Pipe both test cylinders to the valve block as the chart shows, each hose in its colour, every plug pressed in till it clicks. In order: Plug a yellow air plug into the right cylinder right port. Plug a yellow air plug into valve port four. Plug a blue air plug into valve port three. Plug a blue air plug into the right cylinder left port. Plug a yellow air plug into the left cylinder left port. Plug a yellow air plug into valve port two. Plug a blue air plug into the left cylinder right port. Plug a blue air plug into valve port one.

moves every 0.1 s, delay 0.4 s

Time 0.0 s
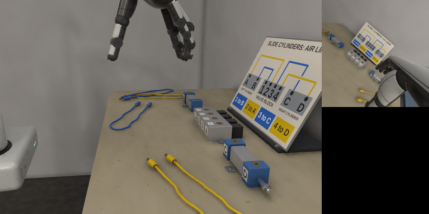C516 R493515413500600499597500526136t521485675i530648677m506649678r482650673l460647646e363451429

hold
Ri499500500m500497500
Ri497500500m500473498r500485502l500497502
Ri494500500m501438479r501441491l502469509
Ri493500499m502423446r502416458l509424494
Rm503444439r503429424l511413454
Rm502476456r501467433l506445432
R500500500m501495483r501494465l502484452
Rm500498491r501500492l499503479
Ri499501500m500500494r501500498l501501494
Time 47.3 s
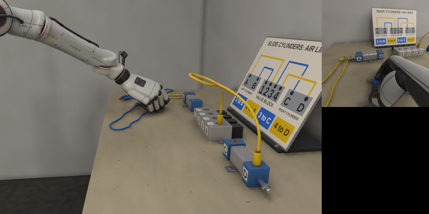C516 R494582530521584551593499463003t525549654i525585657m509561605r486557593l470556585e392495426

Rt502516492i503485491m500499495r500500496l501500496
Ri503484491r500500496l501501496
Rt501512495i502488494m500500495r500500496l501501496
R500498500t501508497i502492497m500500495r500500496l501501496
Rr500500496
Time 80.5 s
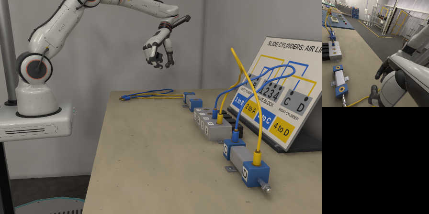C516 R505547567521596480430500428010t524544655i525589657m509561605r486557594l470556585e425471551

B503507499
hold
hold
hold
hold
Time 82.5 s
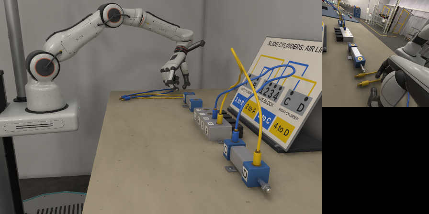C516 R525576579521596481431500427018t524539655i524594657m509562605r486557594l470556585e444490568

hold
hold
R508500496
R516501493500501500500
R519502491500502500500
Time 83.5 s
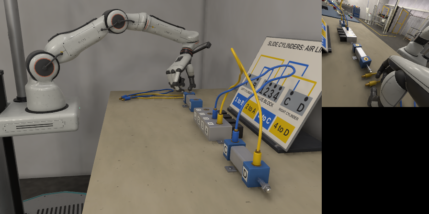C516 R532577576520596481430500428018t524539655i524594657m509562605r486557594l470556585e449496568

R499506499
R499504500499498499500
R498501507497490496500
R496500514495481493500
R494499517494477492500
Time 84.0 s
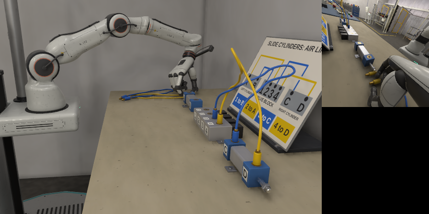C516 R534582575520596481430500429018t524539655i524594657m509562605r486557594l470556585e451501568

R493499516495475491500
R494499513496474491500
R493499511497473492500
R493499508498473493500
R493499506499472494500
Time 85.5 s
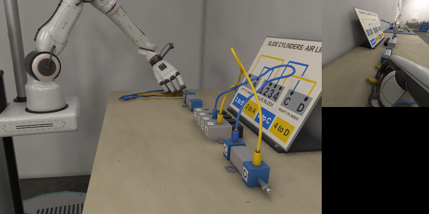C516 R528579586554583512522500402011t524544655i525591657m509562605r486557594l470556585e418465560

Rt499495502i499503502m500501503r500500502l500500502
Rr500500501
R500500498
R506502496501497500500
R512505494501495501500
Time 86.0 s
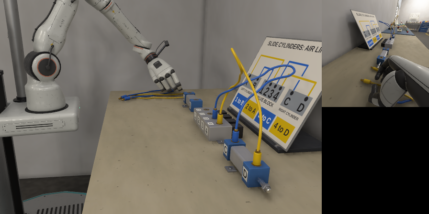C516 R523577584554583512522500402005t525547653i525586655m509561604r486557593l469555583e414462558

R513506495500496501500
R511505500
R510506502
R509508502
R507507501
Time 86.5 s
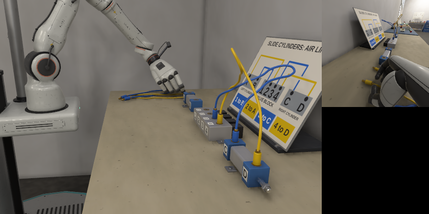C516 R527579583552584515527500404009t524545654i525589656m509562605r486557594l469555585e416463557

R504505501
hold
hold
Rt500503500i500498500
Rt500506500i500495500
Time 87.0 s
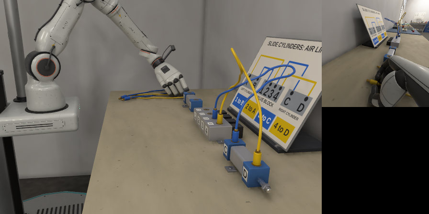C516 R532583584552584515527500404009t524545654i525589656m509562605r486557594l469555585e420466559

hold
Ri501495500
Ri501495500
Rt500501499i500497499m500500499r500500499l501500499
Rt501509495i502490494m500500496r500500496l501501497
Rt502517491i503484490m500499495l501501496
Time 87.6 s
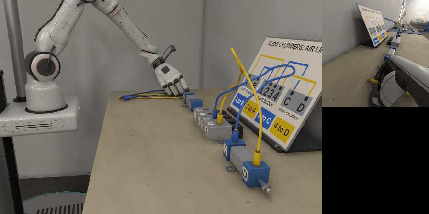C516 R532583584552584515527500404002t525550654i525585656m509562605r486557594l469555585e420466559

Ri503484491m500500495r500500496l501501496
Rt501514494i502487494m500500495r500500496l501501496
Rt501509497i502491497m500500496r500500496
Rt501507498i501493498m500500496r500501496l500501497
Ri501492497m500500496r500501496l500501497
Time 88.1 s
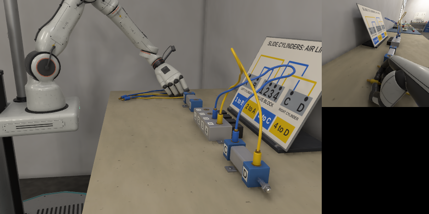C516 R532583584552584515527500404000t525552653i526581655m509562601r486557590l470556581e421466560

Rt501509496i501491495m500500496r500501496l500501497
Rt501511495i502489494m500500496r499501496l500501497
Rt502513494i503487493m500501496r499501496l500501497
Rt502509496i502491495m500501496l500501497
R500498499t501508497i501492496m500501497r500502498l500501498
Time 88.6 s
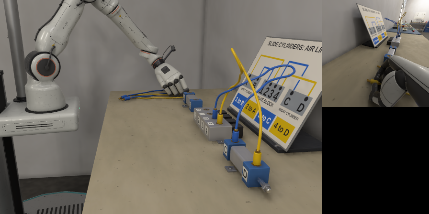C516 R532583584552584515527500404000t525551653i526582656m509562594r486558584l470558576e420466560

R500491499499499499500m500501499
R500482499497497499500r500502499
R499477498493493500500t501509496
R499477497489489502500i502491496
R499478496485486503500t502511495i502489495
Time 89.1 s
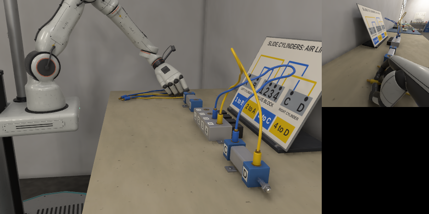C516 R532582584552584515527500404000t525551653i526581656m509563589r486560580l469560572e420466559

R499480496482485503500t502513494i502487493
R499482496481484503500t503516493i503485492
R499484495480484503500t502518491i503484490
R499484493480484503500t503519490i504482489
R498484493480484504500
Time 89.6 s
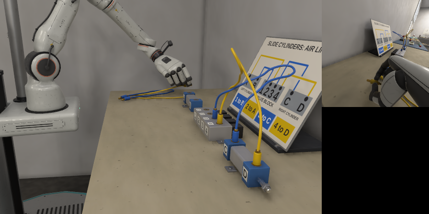C516 R531570582547588505548479415000t525552653i526581656m509564589r486561579l469560572e414462556

R498485492480485504500t503520490i504481489
R497486491480485504500
R497488489480485504500
R497489488480485504500
R497491488479485504500
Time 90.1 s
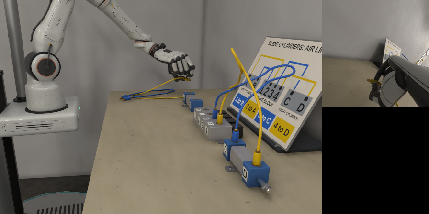C516 R530563579541590486571459443000t525552653i526581655m509564589r486561579l469560572e411459553

R496492488479486504500
R496494487479486505500
R497495485479486505500
R497498484479486505500
R497500485479486505500
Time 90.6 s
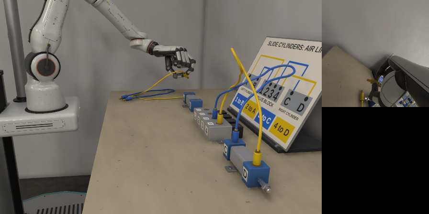C516 R529557572541583462585450484000t525552653i526581656m509564589r486561579l469560572e406457549

R498501485479487505500
R499502484479487505500
R499504485480487506500
R500505484480487506500
R502505485482488505500
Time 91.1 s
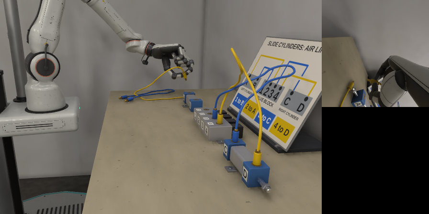C516 R528555563547567442588462527000t525552653i526581656m509564589r486561579l469560572e402455545

R503506485484490504500
R504506486487492504500
R505507485489494504500
R507506487493497503500
R507505489497499501500
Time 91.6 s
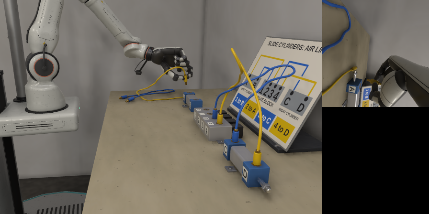C516 R529556555556548432581487557000t525552653i526581656m509564589r486561579l469560572e401454542

R504502493t502518491i504482490
R502501495499500500500t502514494i503485493m500501499r499501499
Rt501510496i502489495m500501498l500500499
Rt500509497i501491496m500500499
Rt500510496i501489495
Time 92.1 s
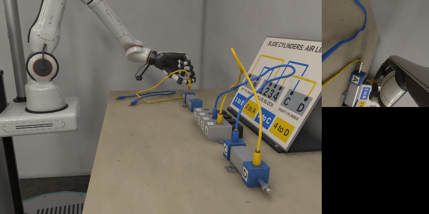C516 R533560548558540429577500564000t525552653i526581656m509564589r486561579l469560572e405455542

Rm500500501l501500501
Rt501509496i502490496m500500501
Ri502490495
hold
Rt501511495i502489494
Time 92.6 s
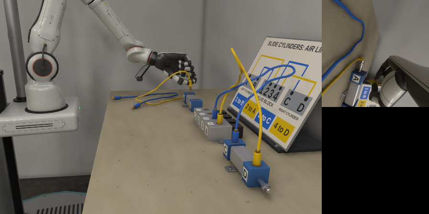C516 R533560547558540429577501564000t525551654i526581656m509564588r485561578l468560571e406455542

hold
hold
Rt500509496i502490495
hold
hold
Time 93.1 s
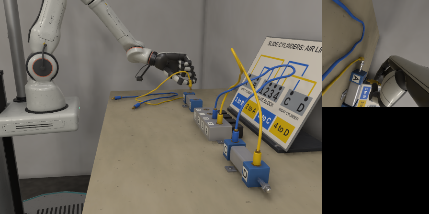C516 R533560547558540429577501564000t525551654i526581657m509564588r485562579l468560572e406455542

hold
hold
hold
hold
hold
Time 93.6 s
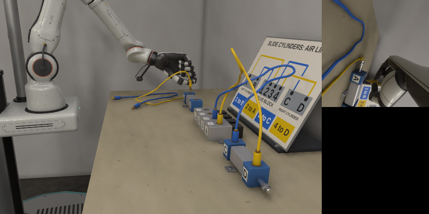C516 R533560547558540429577501564000t525551654i526581657m509564588r485562579l468560572e406455542

hold
hold
hold
hold
hold
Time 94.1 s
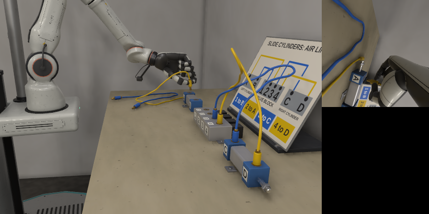C516 R533560547558540429577501564000t525551654i526581657m509564588r485562579l468560572e406455542

hold
hold
hold
hold
hold
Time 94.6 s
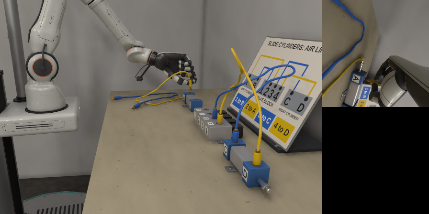C516 R533560547558540429577501564000t525551654i526581657m509564588r485562579l468560572e406455542

hold
hold
hold
hold
hold
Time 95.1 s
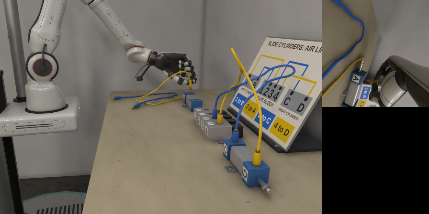C516 R533560547558540429577501564000t525551654i526581657m509564588r485562579l468560572e406455542

hold
hold
hold
hold
hold
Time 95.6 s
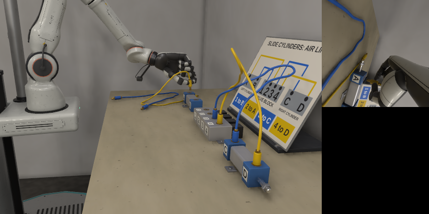C516 R533560547558540429577501564000t525551654i526581657m509564588r485562579l468560572e406455542

hold
hold
hold
hold
hold
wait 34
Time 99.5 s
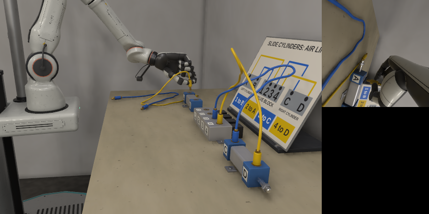C516 R533560547558540429577501564000t525551654i526581657m509564588r485562579l468560572e406455542

hold
hold
hold
hold
hold
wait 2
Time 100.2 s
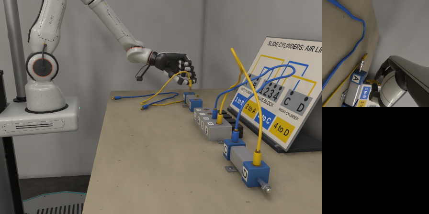C516 R533560547558540429577501564000t525551654i526581657m509564588r485562579l468560572e406455542

hold
hold
Rt501510496
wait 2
R500501499504500502500
R501502499507500504500
R502502498508500504500t501512495i502488494
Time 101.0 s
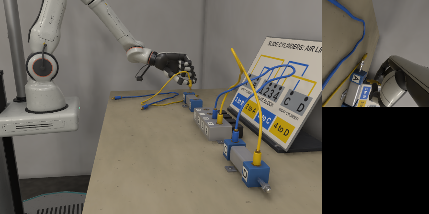C516 R533560547558540429577501564000t525551654i526581657m509564588r485562579l468560572e406455542

R501502498508500503500t501511495i502489494
R500503499505500502500i502490495
R500503500t501510496
R499503500
R497501500t501511495i502489494
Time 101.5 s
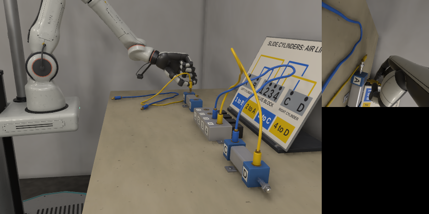C516 R534562547556550434577498564000t525552654i526581657m509564588r485562579l468560572e404455540

R496501500t502513494i503487493
R496501500t502516493i503485492
R496501500t502518491i503483490
R496501500t502519490i503481489
R499501500t503521489i505479488
